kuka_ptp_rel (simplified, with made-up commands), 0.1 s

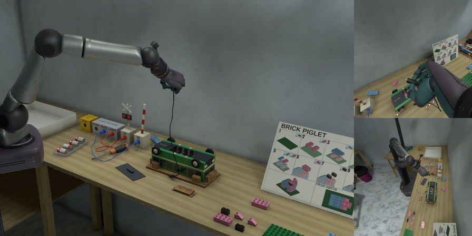R joints 40 34 31 71 18 44 1, 683 -95 409, 11 57 -82, 95 -29 -8, 2, tips 18 34 106, 19 57 108, 7 45 62, -10 43 56, -22 42 51. Torso joints 760. Base. Camera 28 -1599 943, 38 85 -37, 91 -41 0

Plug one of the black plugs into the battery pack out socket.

PTP_REL {A1 -0.94, A2 -1.98, A3 -0.90, A4 -0.38, A5 -0.20, A6 1.02, A7 3.57}
GRIP(0.0)
